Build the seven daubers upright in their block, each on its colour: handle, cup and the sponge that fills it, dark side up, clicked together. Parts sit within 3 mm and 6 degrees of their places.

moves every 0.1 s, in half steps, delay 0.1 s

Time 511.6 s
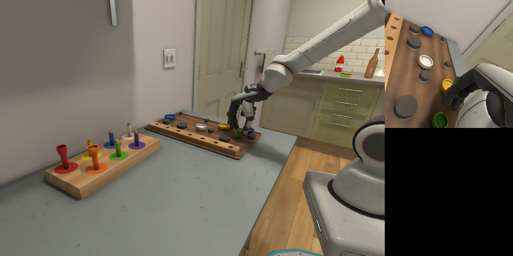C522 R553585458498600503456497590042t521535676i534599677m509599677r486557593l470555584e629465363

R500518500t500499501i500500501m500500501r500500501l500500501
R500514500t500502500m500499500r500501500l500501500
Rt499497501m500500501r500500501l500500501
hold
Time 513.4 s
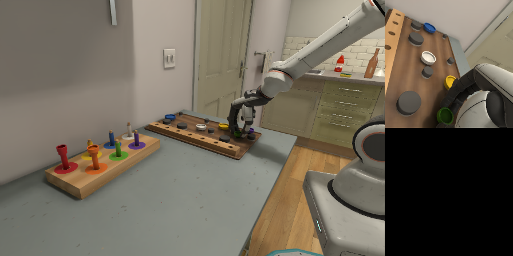C522 R552588457498600503456497590026t521543676i534591678m509590678r486557587l470556578e628464365

R439452468500492500500
R422456457500490500500r499501496l500501497
R413460452500486500500
R408468452498482499500
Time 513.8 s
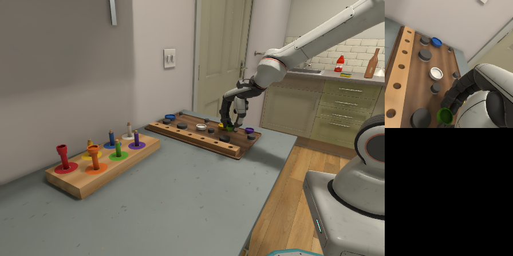C522 R541578451498600504451496587026t522542676i533591678m509590677r486558583l470558575e631465364

R407472453497482500500r500502498l500501499
R407476450499480502500
R407478450499480502500
R407480450498478503500r499502499
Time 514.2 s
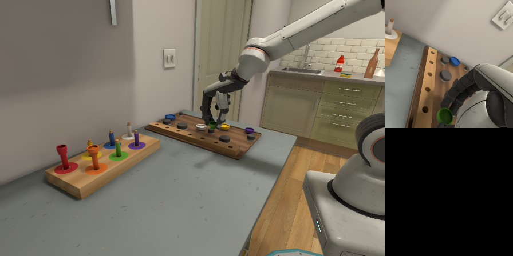C522 R521571440499600504440496580026t522542676i533591678m509590677r486560580l469559573e627464369

R407482450498476503500
R407484450499476502500
R406486452499478502500
R406488452498478503500
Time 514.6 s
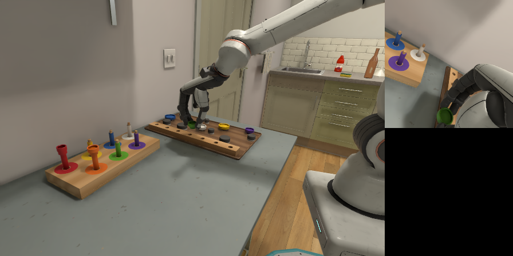C522 R501567429499600503427497569026t522542676i533591678m509590677r485561579l469559573e617464373

R407488450498478503500
R407488450498478503500
R407490450498478503500
R406492452499478504500
